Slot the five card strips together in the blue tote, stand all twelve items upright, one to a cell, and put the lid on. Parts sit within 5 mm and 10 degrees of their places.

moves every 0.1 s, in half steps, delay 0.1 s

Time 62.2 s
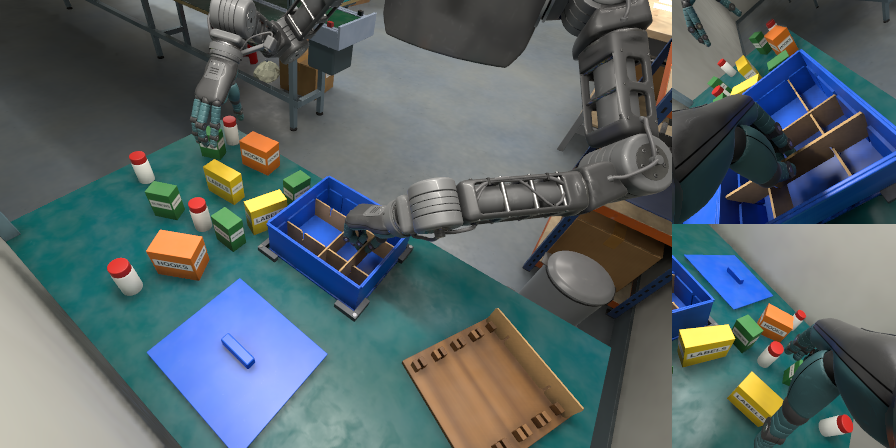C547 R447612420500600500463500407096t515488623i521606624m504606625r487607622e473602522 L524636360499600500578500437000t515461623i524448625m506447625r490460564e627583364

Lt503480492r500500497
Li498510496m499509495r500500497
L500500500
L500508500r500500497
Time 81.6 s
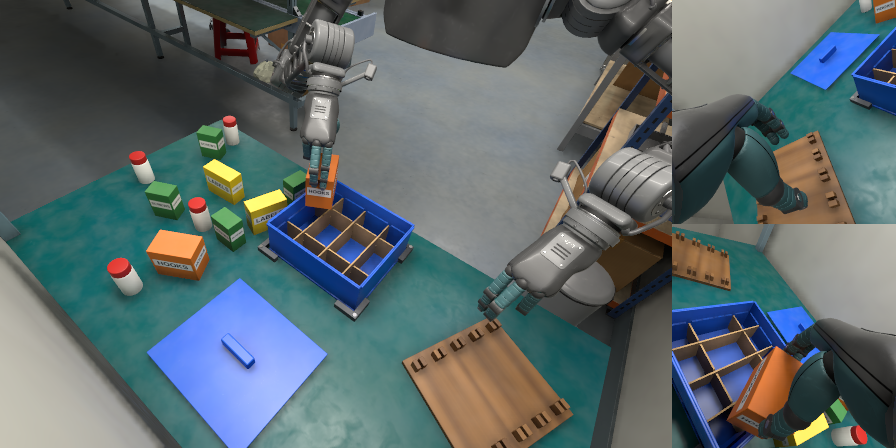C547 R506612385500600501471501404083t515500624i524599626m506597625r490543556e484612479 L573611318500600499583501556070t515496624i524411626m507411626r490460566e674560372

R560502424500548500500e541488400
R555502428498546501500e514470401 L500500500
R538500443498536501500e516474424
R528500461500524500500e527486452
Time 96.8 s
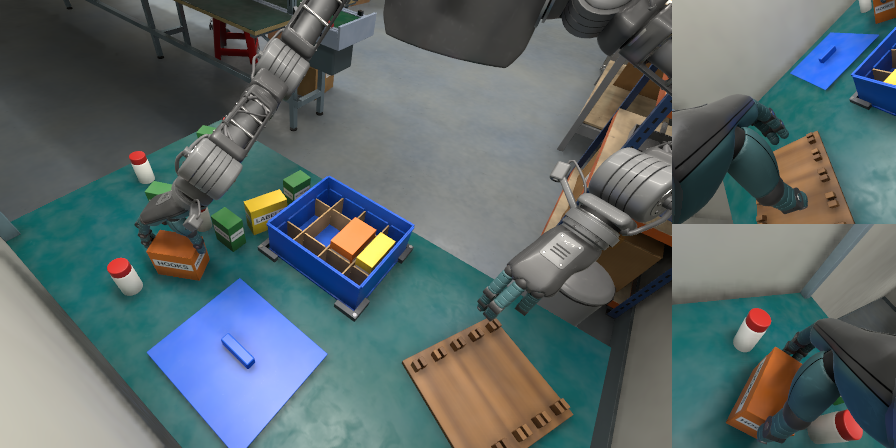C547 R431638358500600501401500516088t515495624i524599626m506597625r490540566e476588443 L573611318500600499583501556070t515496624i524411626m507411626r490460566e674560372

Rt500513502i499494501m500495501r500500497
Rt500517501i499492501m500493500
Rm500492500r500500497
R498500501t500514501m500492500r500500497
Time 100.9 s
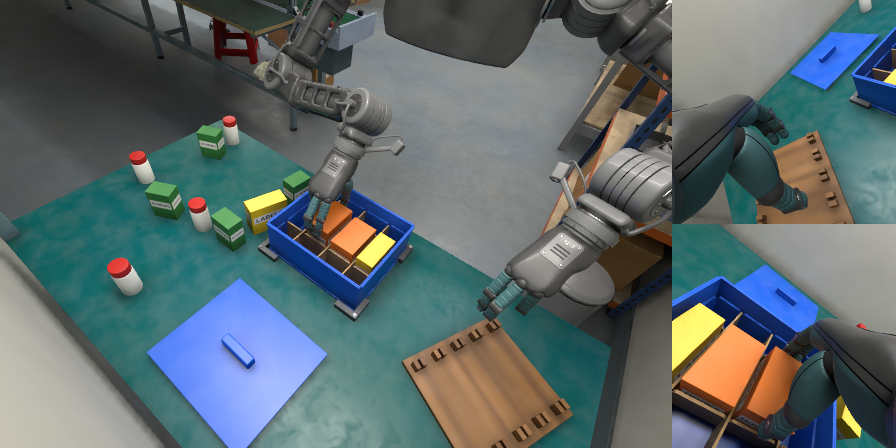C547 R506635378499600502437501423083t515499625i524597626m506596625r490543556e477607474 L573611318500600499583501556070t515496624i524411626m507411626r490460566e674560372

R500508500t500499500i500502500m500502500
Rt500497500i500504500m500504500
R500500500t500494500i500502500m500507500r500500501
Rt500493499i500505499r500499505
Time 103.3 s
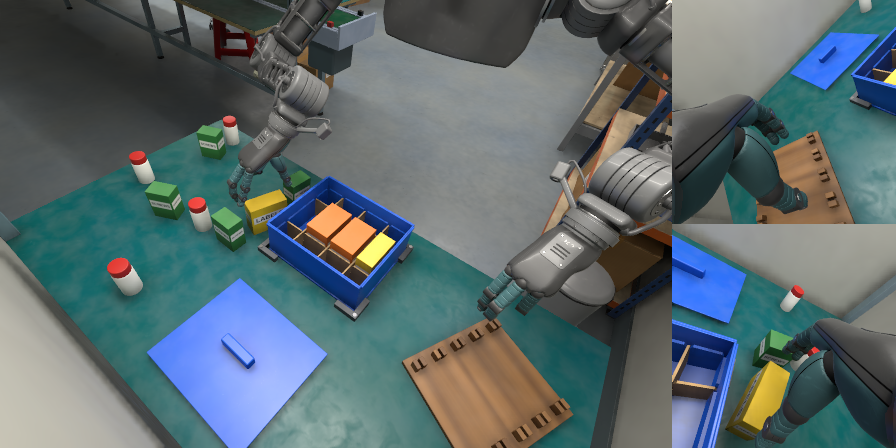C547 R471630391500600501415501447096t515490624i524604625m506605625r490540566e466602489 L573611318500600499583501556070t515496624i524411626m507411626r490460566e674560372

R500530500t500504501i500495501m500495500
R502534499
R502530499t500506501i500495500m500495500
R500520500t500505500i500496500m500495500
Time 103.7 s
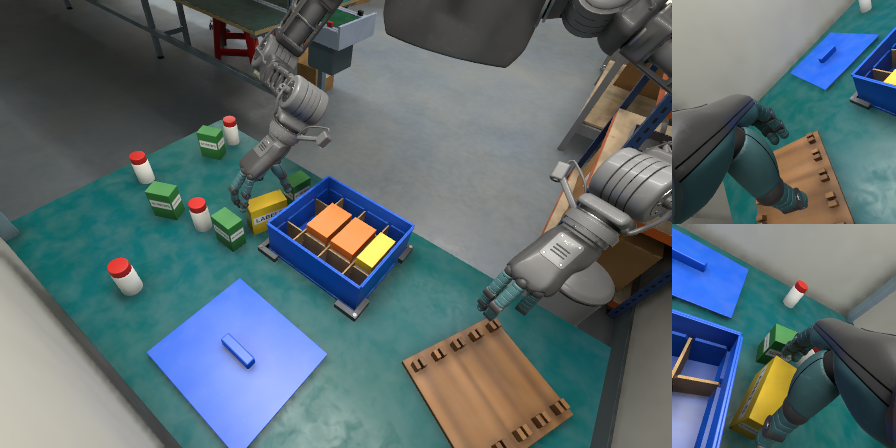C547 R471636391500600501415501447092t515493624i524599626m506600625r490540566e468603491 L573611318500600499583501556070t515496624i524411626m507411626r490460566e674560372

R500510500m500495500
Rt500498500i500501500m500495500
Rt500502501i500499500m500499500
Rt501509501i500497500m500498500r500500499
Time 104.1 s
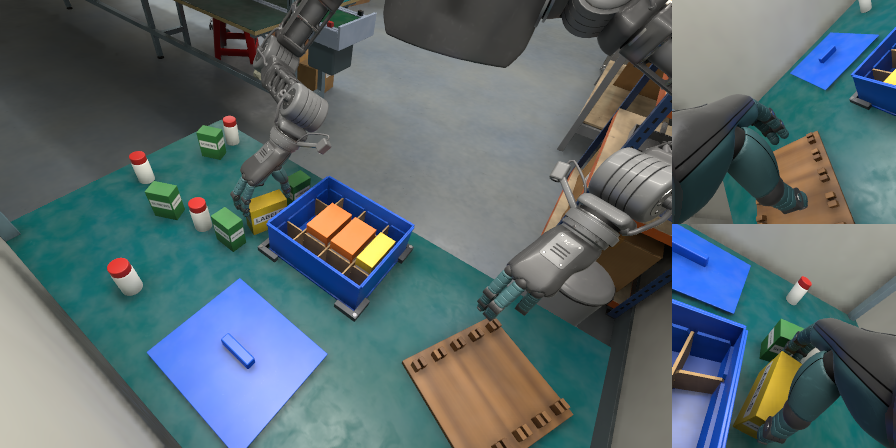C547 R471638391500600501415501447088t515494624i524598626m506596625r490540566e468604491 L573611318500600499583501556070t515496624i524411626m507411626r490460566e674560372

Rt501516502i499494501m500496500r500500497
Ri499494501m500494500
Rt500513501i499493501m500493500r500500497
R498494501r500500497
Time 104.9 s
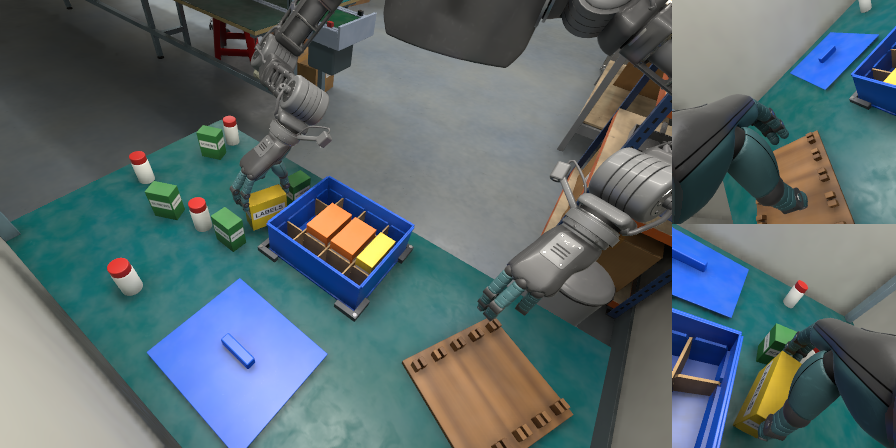C547 R471630391500600501415501447083t514498625i524596626m506596625r490540560e466602488 L573611318500600499583501556070t515496624i524411626m507411626r490460566e674560372

R537408492500486500500e493488460
R565428488500474500500e501494458
R590464484502466499500r500501498e510502462
R597492483502464499500
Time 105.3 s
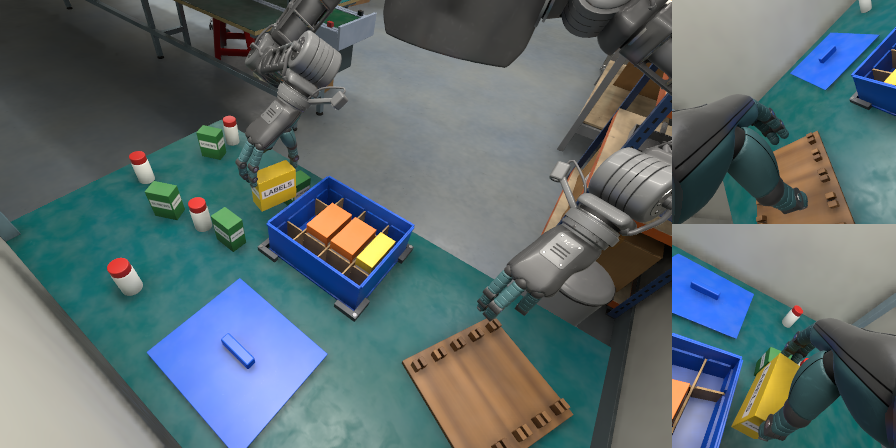C547 R481612389500600501423500436083t514498625i524596626m506596625r490541557e466600480 L573611318500600499583501556070t515496624i524411626m507411626r490460566e674560372

R580504486500470500500
R552504490500478500500
R523502496
R506500499
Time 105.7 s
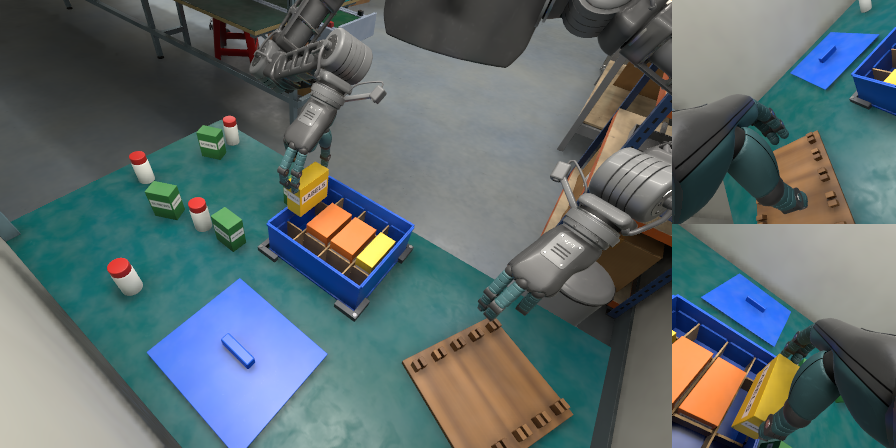C547 R496613386500600501437501422083t514498625i524596626m506596625r490542556e468601476 L573611318500600499583501556070t515496624i524411626m507411626r490460566e674560372

hold
hold
R495506499
R492512498497500499500
R495524499
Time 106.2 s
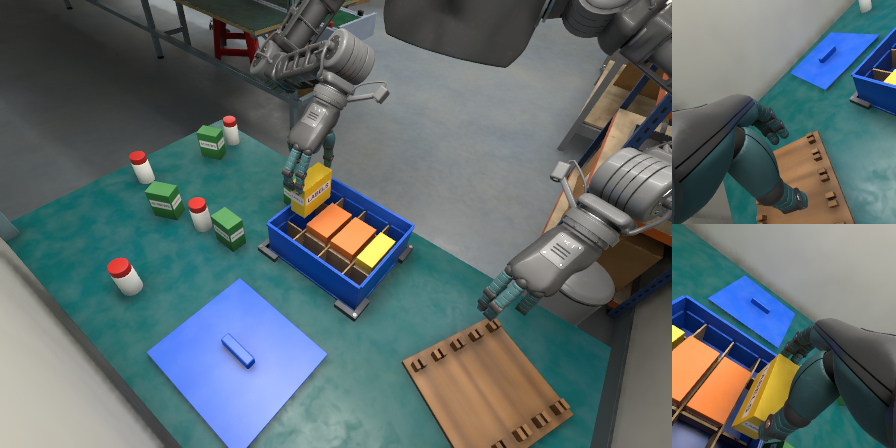C547 R496614386500600501437501422083t514498625i524596626m506596625r490542556e468602477 L573611318500600499583501556070t515496624i524411626m507411626r490460566e674560372

R500534500
R501540502
R500542500
R500546500
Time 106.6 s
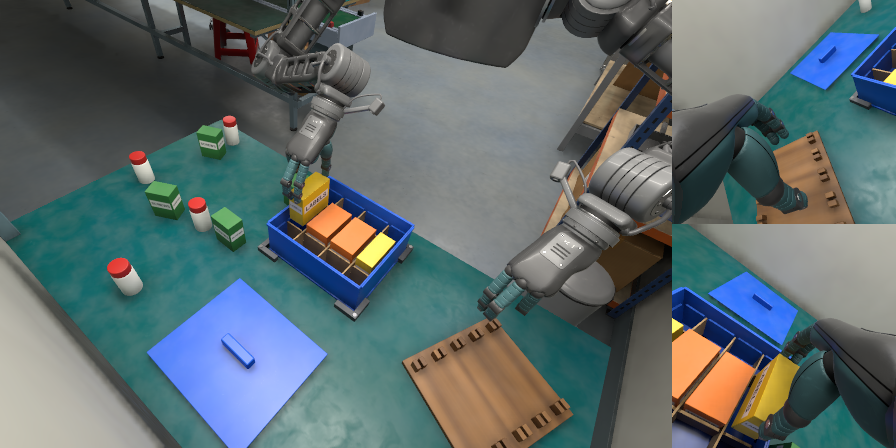C547 R495621386500600500437500422083t514498625i524596626m506596625r490542556e469603481 L573611318500600499583501556070t515496624i524411626m507411626r490460566e674560372

R500546500
R500544500e501502513
R500540500e499502510
R498534501e502504511
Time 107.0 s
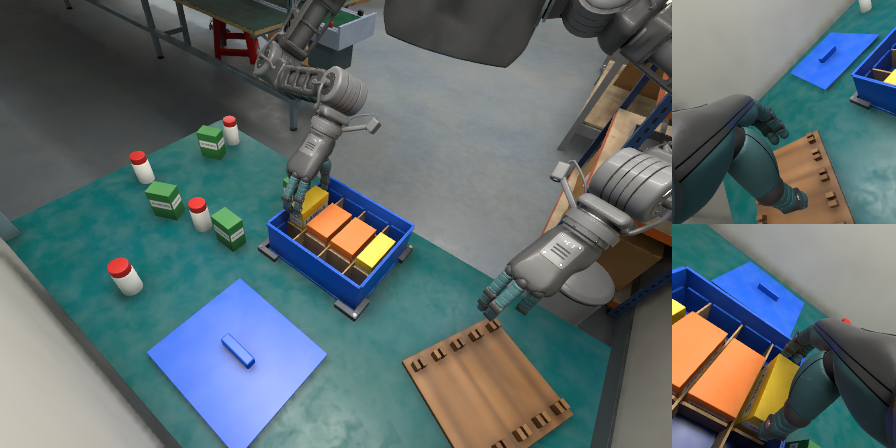C547 R495631386500600500437500422083t514498625i524596626m506596625r490542556e470604485 L573611318500600499583501556070t515496624i524411626m507411626r490460566e674560372

R501528502t501509501i500495501m500495500r500501500e505504509
R501520502t500503500i500498500m500498500e503502505
R500510500t500499500i500501500m500501500r500499500e501500502
R500508500t500497500i500504500m500504500r500499500
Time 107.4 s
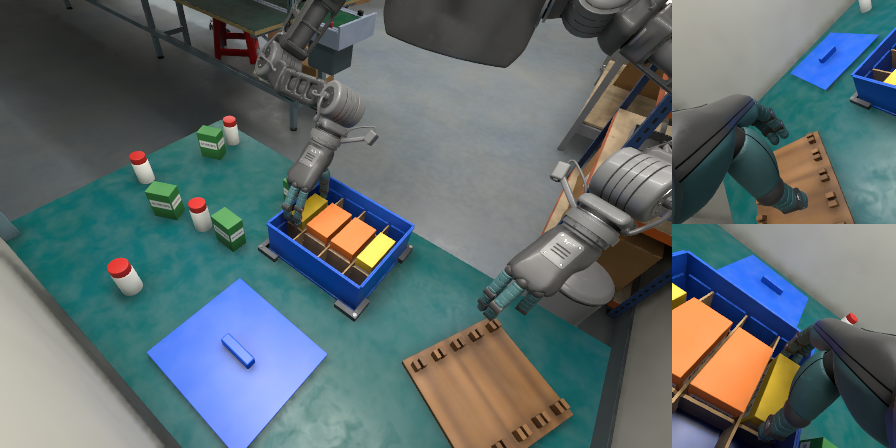C547 R495636386500600500437500422084t514497624i524596626m506596625r490543556e470605486 L573611318500600499583501556070t515496624i524411626m507411626r490460566e674560372

Rt500496500i500505500m500506500
Rt500494499m500507500r500499504
Rt501496499i500503499m500504500r500499506
Rr500500507
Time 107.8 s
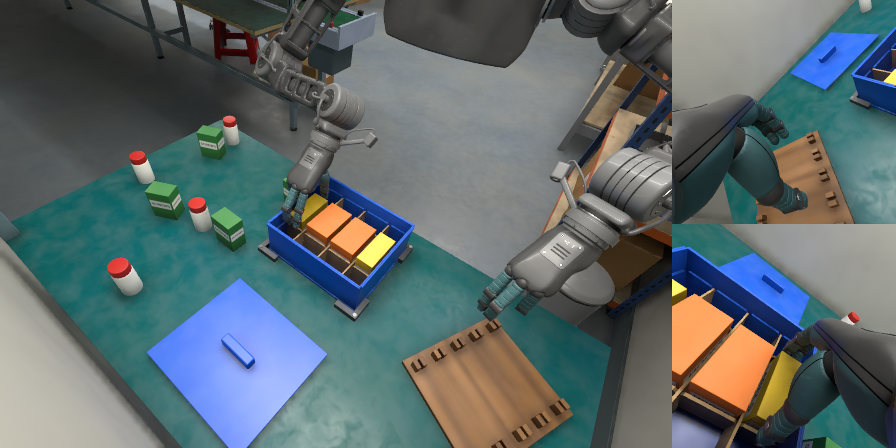C547 R495637386500600500437500422096t514491624i524601626m506603625r490541558e470605486 L573611318500600499583501556070t515496624i524411626m507411626r490460566e674560372

R500494500i500502500r500499506
R500474500
R496458509500502500500t500511501i500489501m500491500r500499503
R485460539500506500500t500514501i500487500m500488500
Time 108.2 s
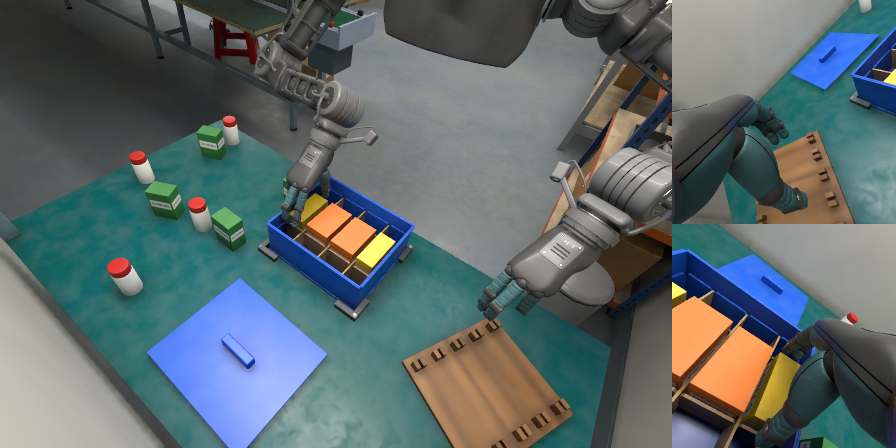C547 R495633386500600500437500422096t515491624i524603625m506603625r490540565e469604485 L573611318500600499583501556070t515496624i524411626m507411626r490460566e674560372

R477472571502508499500t500509500i500489499m500488500
R470492592503510501500t500504500i500498499m500495500
R469504590503512501500t500502500i500499500m500498500
R475506572500510500500m500498500e477472571
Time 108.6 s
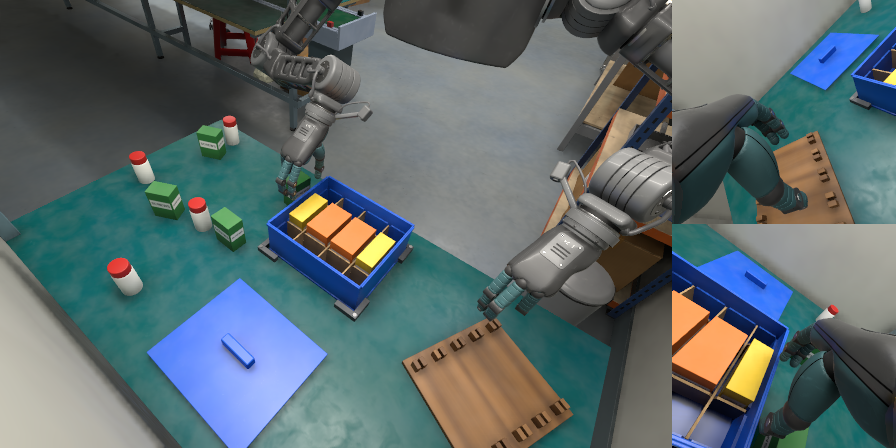C547 R490629402500600501432501427073t515503624i524590625m506591625r490540566e464601501 L573611318500600499583501556070t515496624i524411626m507411626r490460566e674560372

R483504547500506500500e482474548
R491504521m500499500
R499502505
R502500499
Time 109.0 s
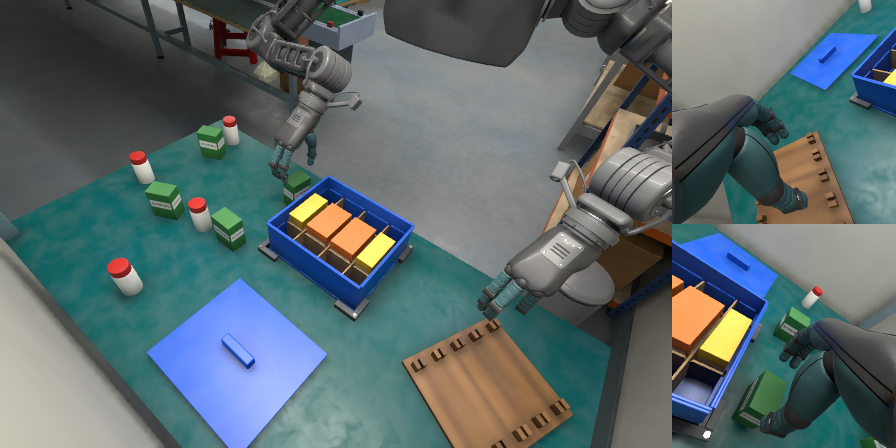C547 R487629411500600501429501429070t515504625i524590625m506589625r490540566e462597508 L573611318500600499583501556070t515496624i524411626m507411626r490460566e674560372

hold
R500504500
R500518500
R500530500t500504500i500494500m500495500
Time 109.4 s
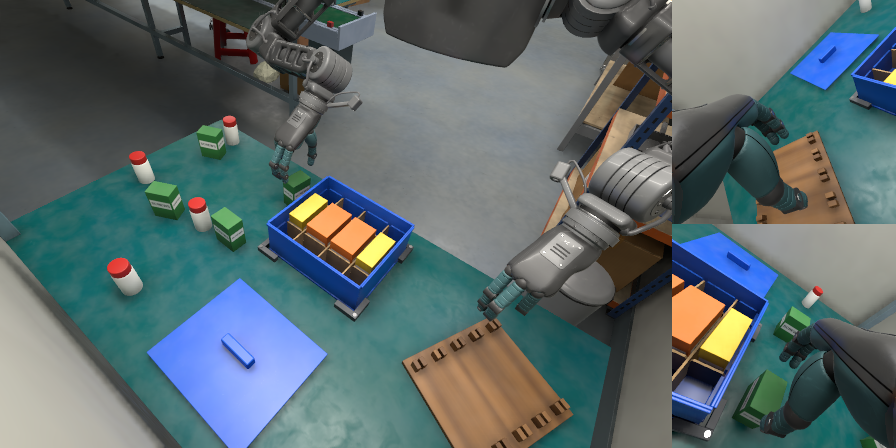C547 R487630411500600501429501429070t515504625i524590625m506589625r490540566e462597508 L573611318500600499583501556070t515496624i524411626m507411626r490460566e674560372

R500536500
R500532500t500504500i500494500m500495500
R497520499t500504500i500494500m500495500
R500508500t500504500i500495500m500495500
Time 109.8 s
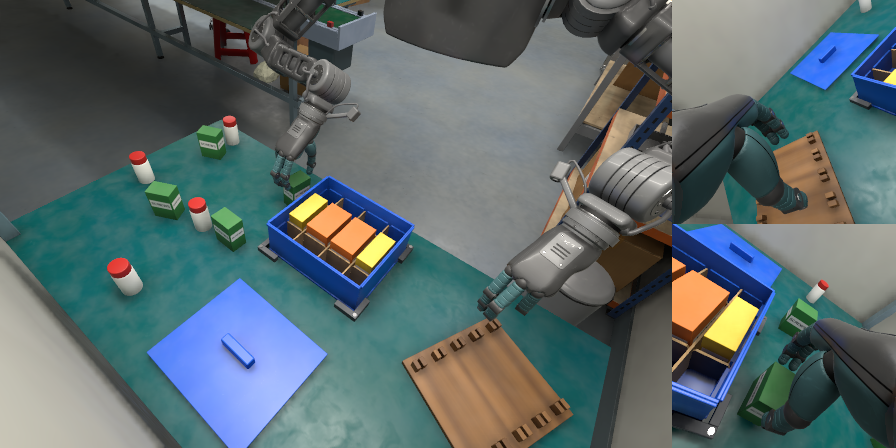C547 R487637411500600501429501429061t515508625i524583625m506584625r490540566e463598510 L573611318500600499583501556070t515496624i524411626m507411626r490460566e674560372

R500504500t500504500i500495500m500495500
Rt500504500i500499500m500495500
Rt500499500m500495500
Rt500504500i500498500m500499500r500500499
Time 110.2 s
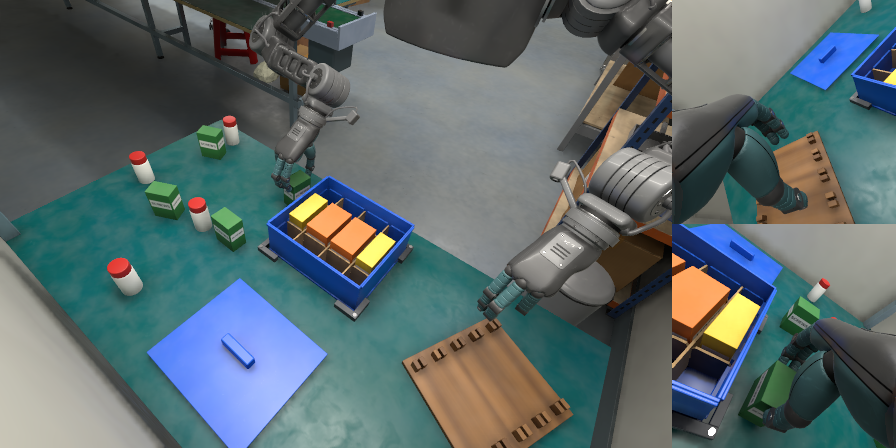C547 R487638411500600501429501429054t515511625i524580625m506579625r490540566e463598510 L573611318500600499583501556070t515496624i524411626m507411626r490460566e674560372

Rt500509499i499496500m500498499r500501498
Rt500514499i499494500m500496499r500500497
R500494500t500512499r500500497
R500474500t501512499i500493499m500493499r500500497
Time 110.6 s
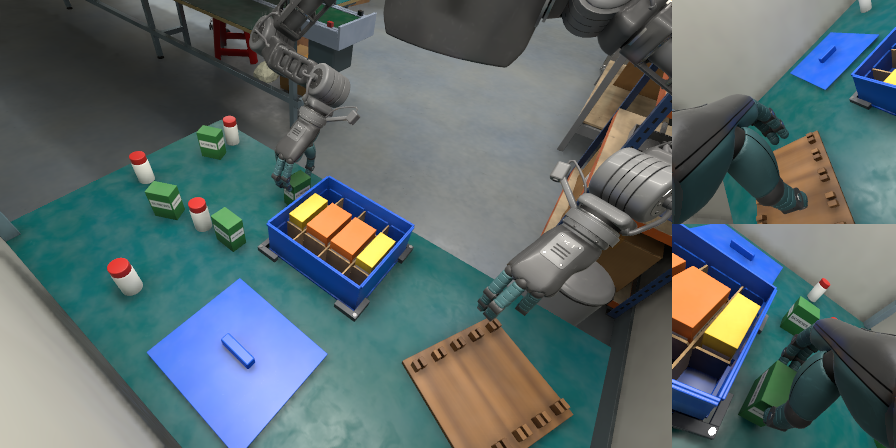C547 R487637411500600501429501429052t515513624i524579626m506579625r490540563e463598510 L573611318500600499583501556070t515496624i524411626m507411626r490460566e674560372

R502448499500498500500r500500497
R506418494500494500500r500500497
R513402490500486500500t501512499m500494499r500500497e481490463
R527406482500470500500e478488455
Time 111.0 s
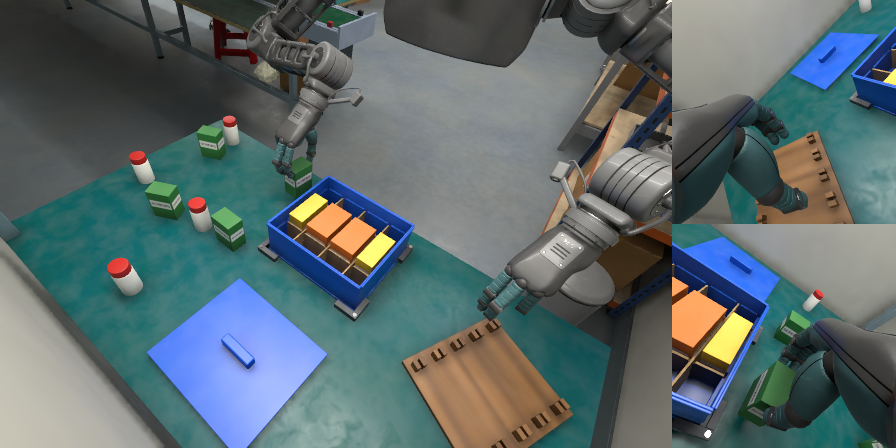C547 R488622410500600501433501426051t515512624i524578625m506578625r490540560e461597505 L573611318500600499583501556070t515496624i524411626m507411626r490460566e674560372

R537424476500458500500r500501497e484490453
R543452470500452500500e489492460
R546478468500450500500e491492468
R546494468500448500500r500501499
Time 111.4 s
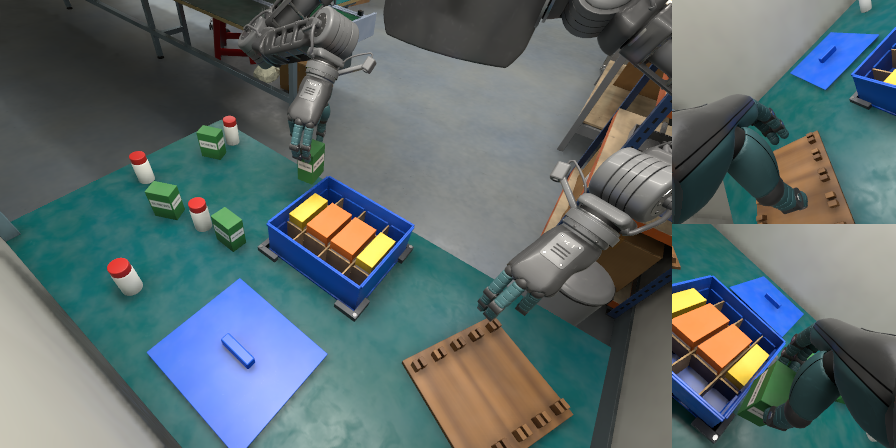C547 R497610404500600501463501407051t515512624i524578625m506578625r490541557e458595496 L573611318500600499583501556070t515496624i524411626m507411626r490460566e674560372

R546500468500448500500
R546502468499450498500
R546504468499450498500r500501499
R546504468499448498500
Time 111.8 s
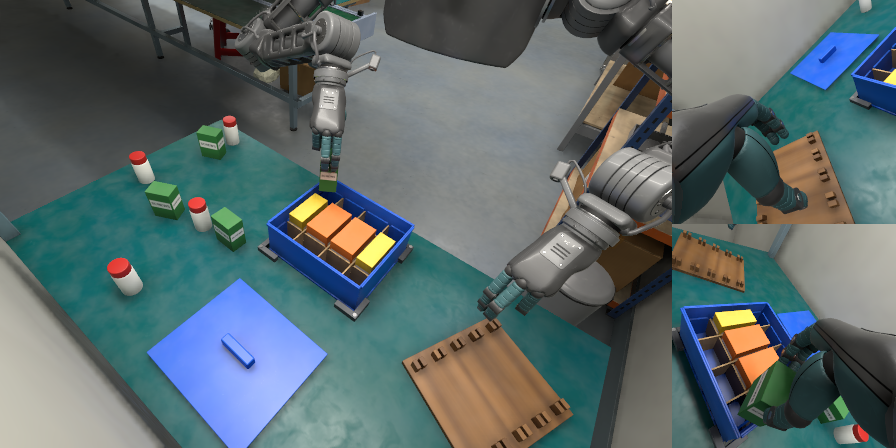C547 R508611397499600501501501400051t515512624i524578625m506578625r490542556e458594490 L573611318500600499583501556070t515496624i524411626m507411626r490460566e674560372

R546502468500448500500
R546502468500450500500
R548502467499450498500
R546502468499448498500
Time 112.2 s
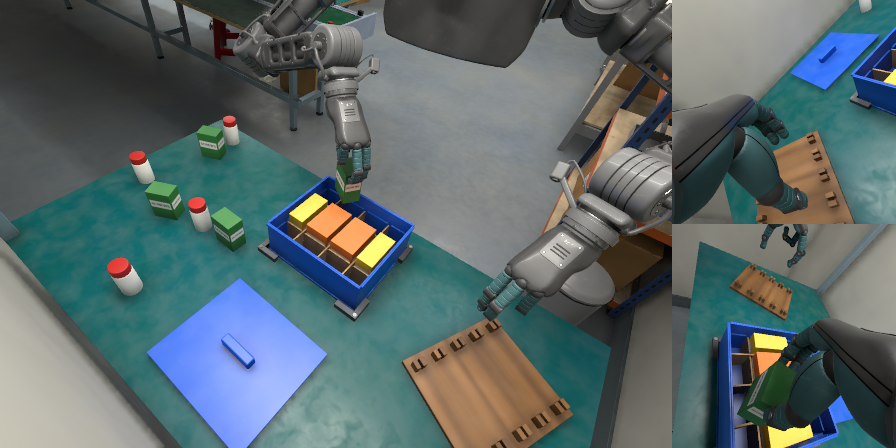C547 R519612389500600501544501410051t515512624i524578625m506578625r490543555e459594480 L573611318500600499583501556070t515496624i524411626m507411626r490460566e674560372

R545504469500448500500
R545502469500450500500
R544502472500454500500
R534502478500464500500
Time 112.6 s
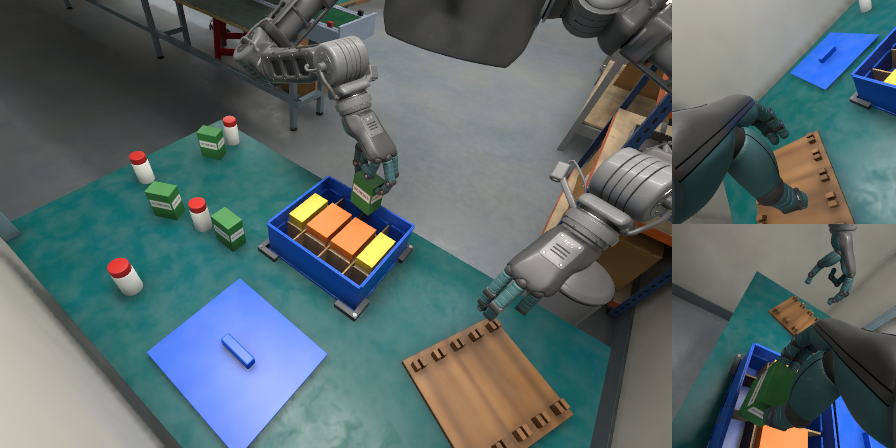C547 R528612383499600501570501429051t515512624i524578625m506578625r490543555e462592468 L573611318500600499583501556070t515496624i524411626m507411626r490460566e674560372

R521502485499476498500
R510500494499488498500
hold
hold
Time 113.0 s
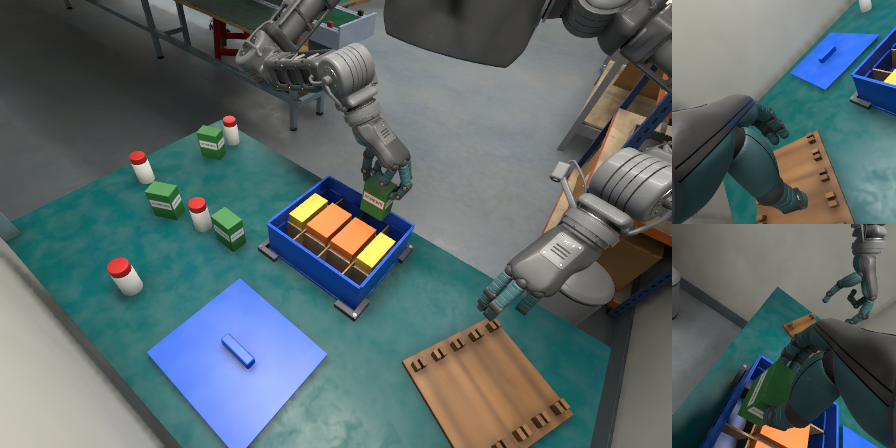C547 R531613381500600500578500438051t515512624i524578625m506578625r490543555e463592464 L573611318500600499583501556070t515496624i524411626m507411626r490460566e674560372

R500506500499500503500
R502514499498500504500
R502526499
R500534500
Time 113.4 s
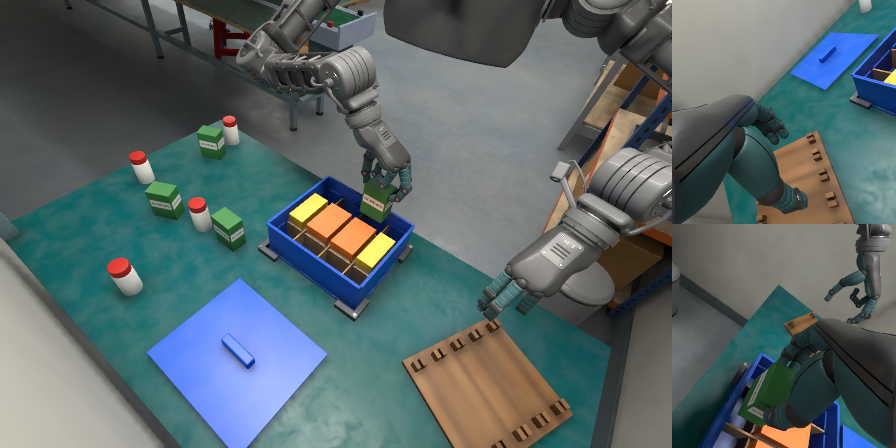C547 R531616381498600499578501438051t515512624i524578625m506578625r490543555e463593465 L573611318500600499583501556070t515496624i524411626m507411626r490460566e674560372

R501540502
R500542500
R498544501
R498546501
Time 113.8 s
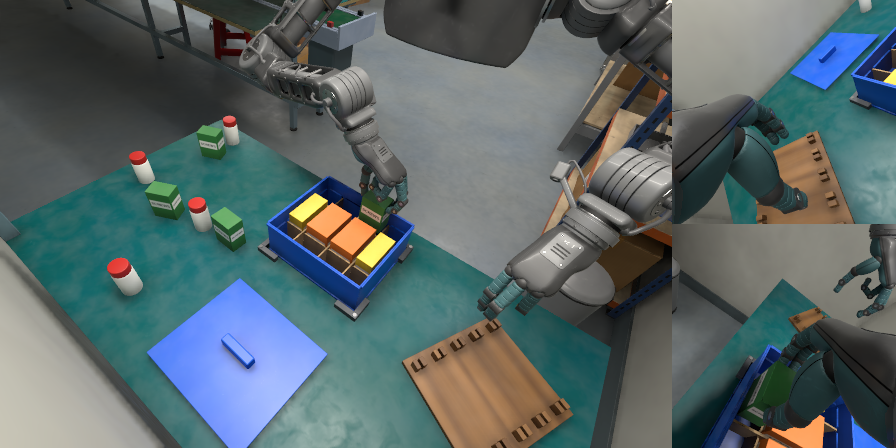C547 R531625381498600499578501438051t515512624i524578625m506578625r490543555e465595468 L573611318500600499583501556070t515496624i524411626m507411626r490460566e674560372

R500546500
R500540500
R500534500
R500528500t501510499i499495500m500496499
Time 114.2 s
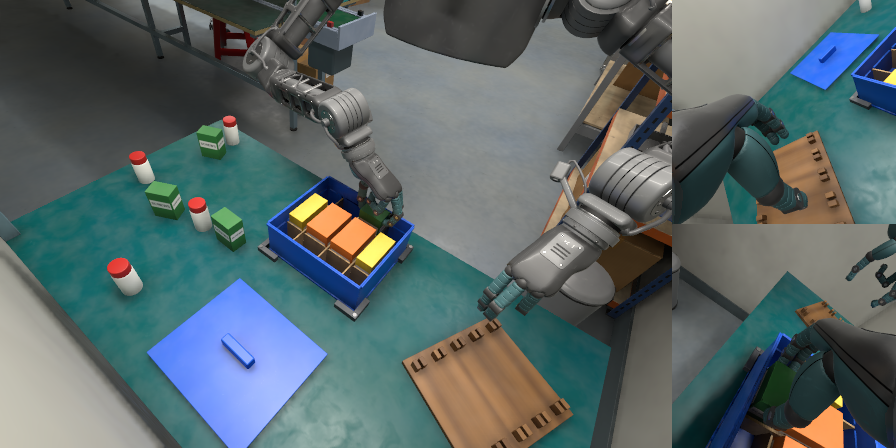C547 R531634381498600499578501438051t515512624i524578625m506578625r490543555e466598471 L573611318500600499583501556070t515496624i524411626m507411626r490460566e674560372

R500518500t500503500i500498500m500498500
R500510500t500499500i500501500m500501500
Rt500497500i500503500m500503500
Rt500495500i500505500m500505500
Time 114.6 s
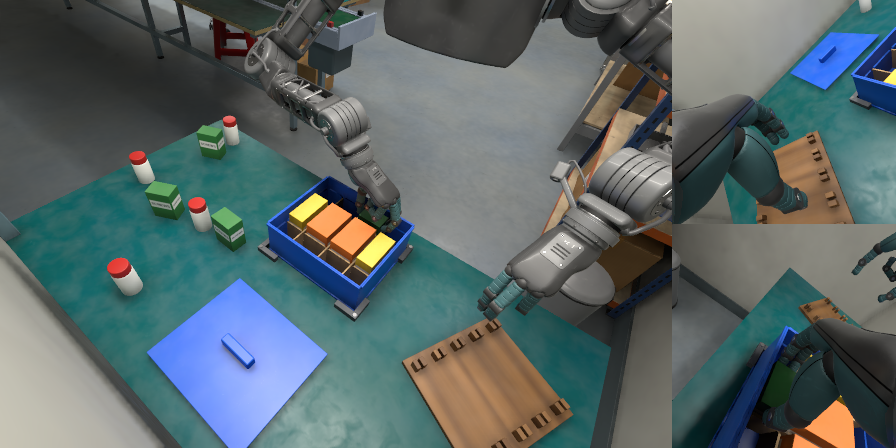C547 R531637381498600499578501438055t515510624i524580625m506580625r490543555e466598471 L573611318500600499583501556070t515496624i524411626m507411626r490460566e674560372

Rt500495500i500507500m500507500r500498505
Rt500498500i500505500m500505500r500499505
R500496500t500501500r500499505
R500480500r500499506
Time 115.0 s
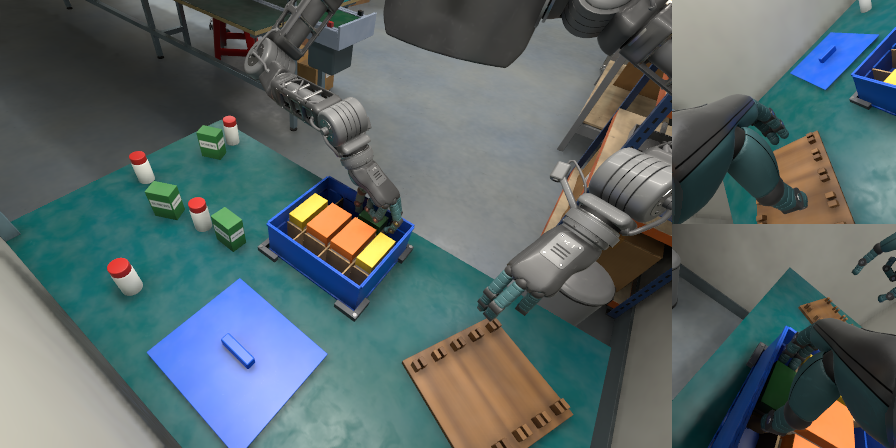C547 R531636381498600499578501438064t515507625i524586626m506586625r490541561e466598471 L573611318500600499583501556070t515496624i524411626m507411626r490460566e674560372

R496462500500504500500t500498500i500503500m500503500
R478450501500514500500r500499504
R456450505500526500500
R438470508500538500500
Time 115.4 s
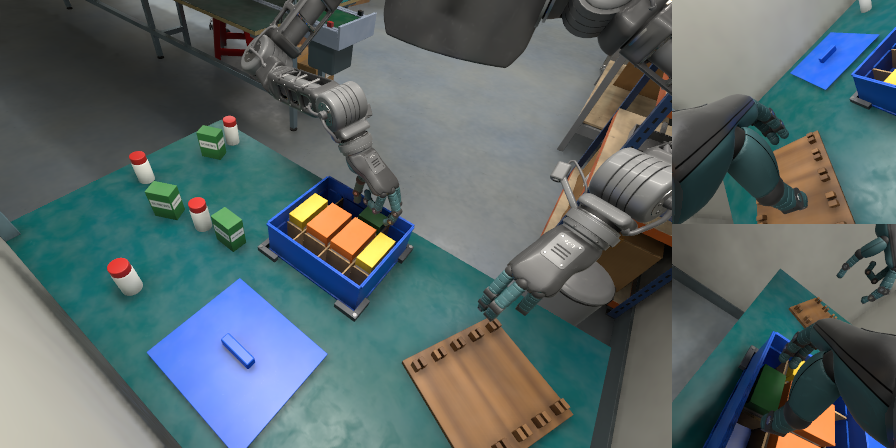C547 R526627382498600499571501430069t515505625i524589626m507589625r490540566e463596473 L573611318500600499583501556070t515496624i524411626m507411626r490460566e674560372

R427492510500548500500
R425502511500550500500
R424502509500550500500
R424502509500550500500
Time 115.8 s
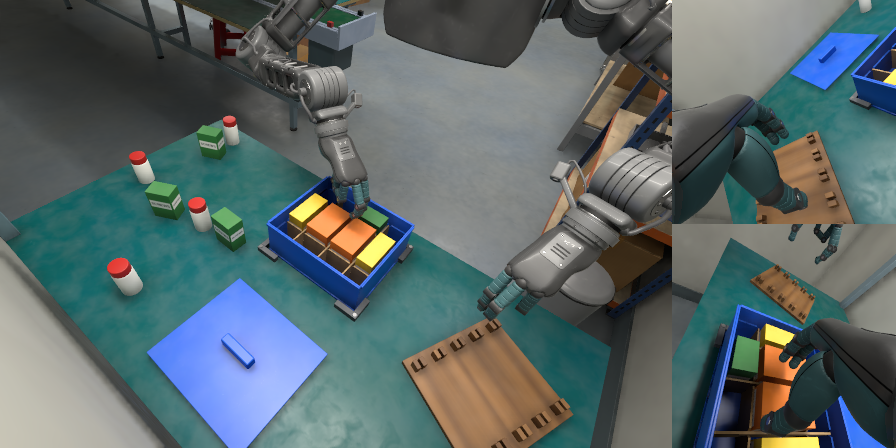C547 R510626384498600500541501409069t515505625i524589626m507589625r490540566e459595484 L573611318500600499583501556070t515496624i524411626m507411626r490460566e674560372

R423502510500550500500
R423504510500550500500
R424504509500550500500
R424502509500548500500
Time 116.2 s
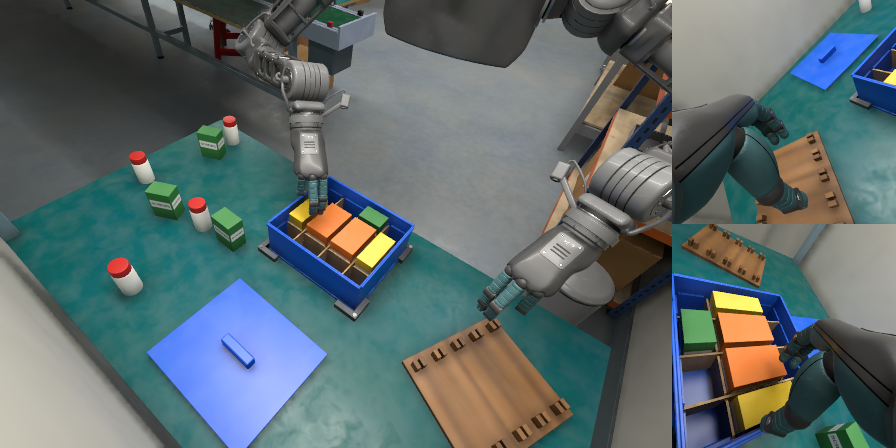C547 R493627386499600501504501400069t515505625i524589626m507589625r490540566e458595492 L573611318500600499583501556070t515496624i524411626m507411626r490460566e674560372

R424502509500548500500
R423502510500550500500
R422502509500550500500
R424502509501550502500
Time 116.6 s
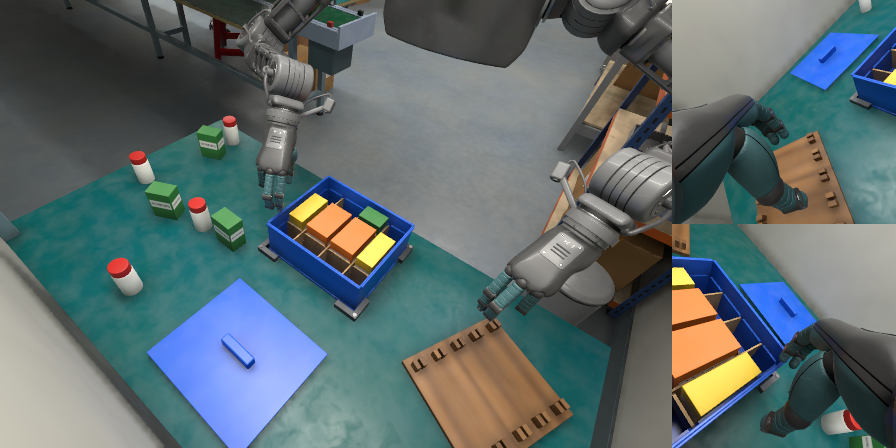C547 R476627388500600501467501406069t515505625i524589626m507589625r490540566e458595497 L573611318500600499583501556070t515496624i524411626m507411626r490460566e674560372

R424502509501550502500
R424502509500550500500
R424502509500550500500
R424502509498548501500
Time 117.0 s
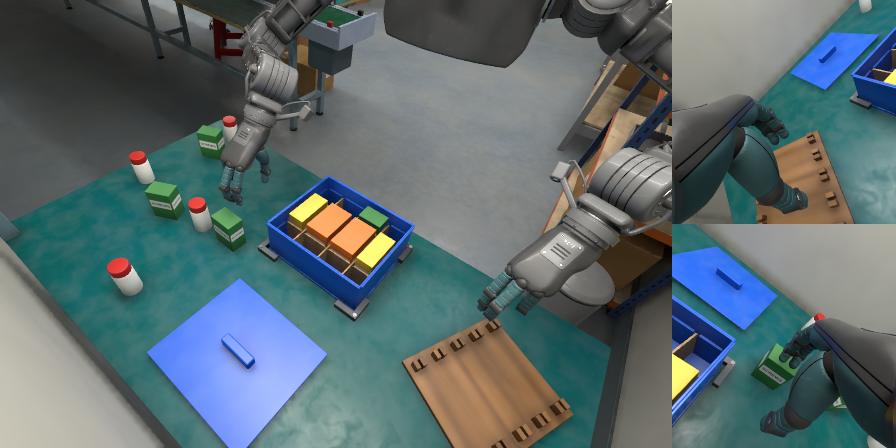C547 R459627390500600501434501425069t515505625i524589626m507589625r490540566e459596497 L573611318500600499583501556070t515496624i524411626m507411626r490460566e674560372

R424502509499548503500e500500488
R423502510501550502500
R423502508500550500500
R424502509500550500500
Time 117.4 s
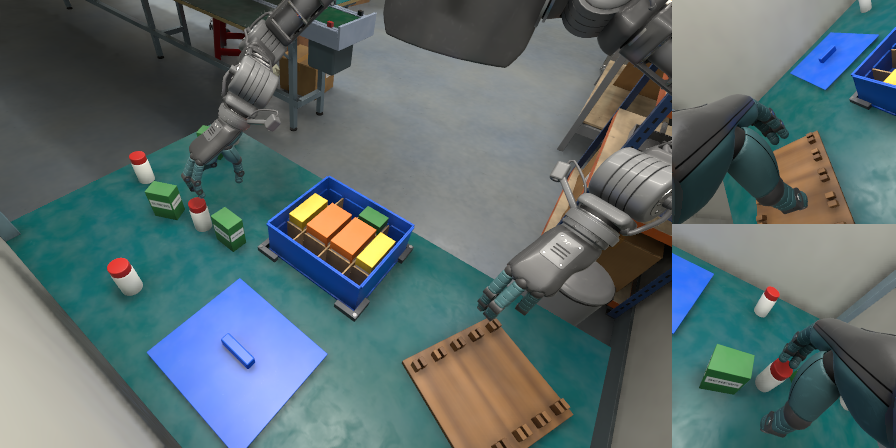C547 R440628393500600501409501459069t515505625i524589626m507589625r490540566e460597493 L573611318500600499583501556070t515496624i524411626m507411626r490460566e674560372

R424502509500550500500
R424502509500548500500
R424502509500548500500
R424502509501548502500
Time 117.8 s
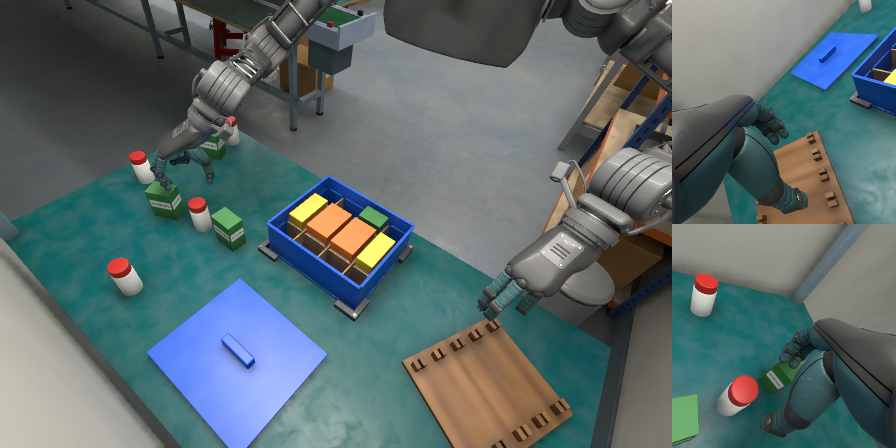C547 R426628395501600501400501491069t515505625i524589626m507589625r490540566e461597486 L573611318500600499583501556070t515496624i524411626m507411626r490460566e674560372

R429502509501546502500
R442500508500538500500e494488466
R459500505500526500500e494488478
R479500503500514500500
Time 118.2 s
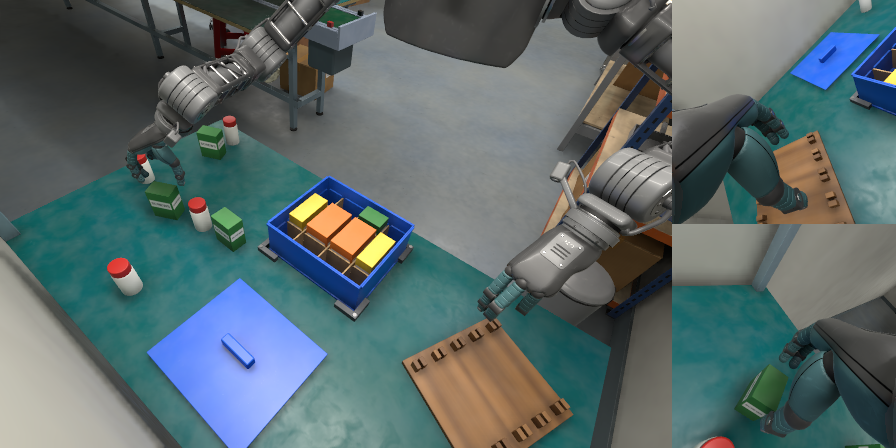C547 R413629396501600501402501519069t515505625i524589626m507589625r490540566e460595478 L573611318500600499583501556070t515496624i524411626m507411626r490460566e674560372

hold
hold
hold
R500514500
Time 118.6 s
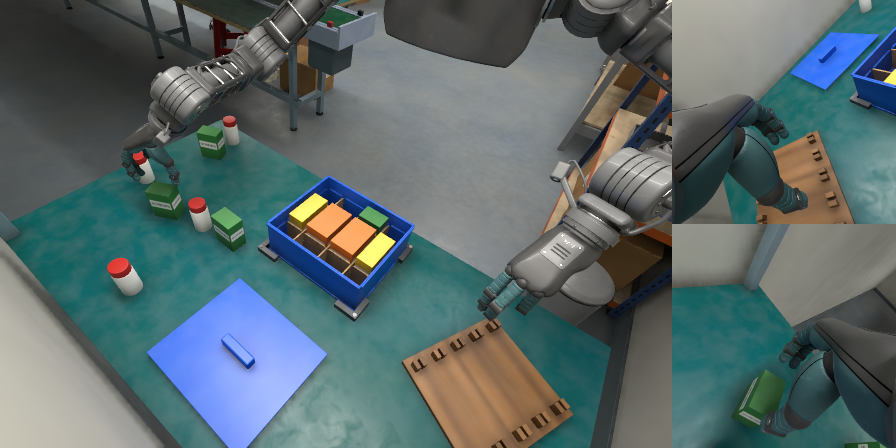C547 R412629396501600501402501522069t515505625i524589626m507589625r490540566e460595478 L573611318500600499583501556070t515496624i524411626m507411626r490460566e674560372

R500530500t500505500i500496500m500495500
R500536500
R500534500i500496500m500495500
R500522500t500504500i500495500m500495500
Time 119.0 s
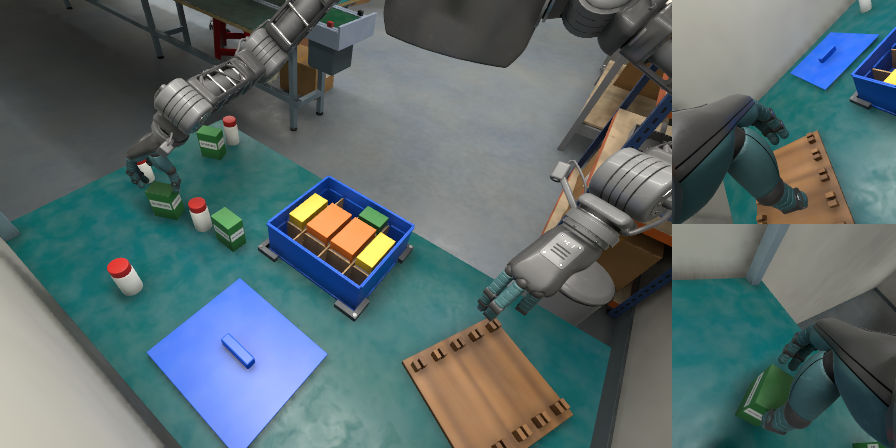C547 R412636396501600501402501522061t515509625i524585626m506584625r490540566e462596478 L573611318500600499583501556070t515496624i524411626m507411626r490460566e674560372

R500512500t500504500m500495500
Rt500504500i500495500m500495500
Rt500504500i500495500m500500499
Rt500499500i500495500m500501500
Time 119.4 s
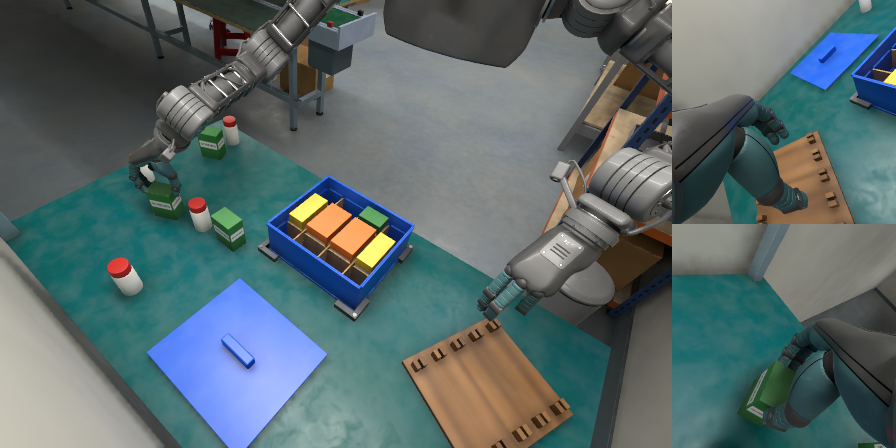C547 R412637396501600501402501522054t515512625i524580626m506580625r490540566e462597478 L573611318500600499583501556070t515496624i524411626m507411626r490460566e674560372

Rt500503500i499499500m500497500
Rt500508499i499497499m500495499r500501498
Rt501513499i499496500m500493499r500500497
R500496500r500500497
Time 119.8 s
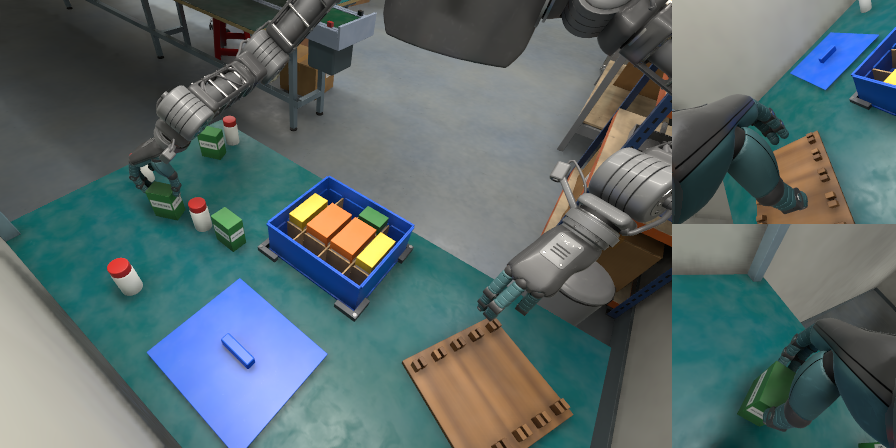C547 R412637396501600501402501521052t515513624i524580625m506579625r490541564e462597478 L573611318500600499583501556070t515496624i524411626m507411626r490460566e674560372

R500478500t500512499i500494500m500493499r500500497
R500454500499498503500i500493499r500500497
R506424499499494503500r500500497
R516404500500488500500
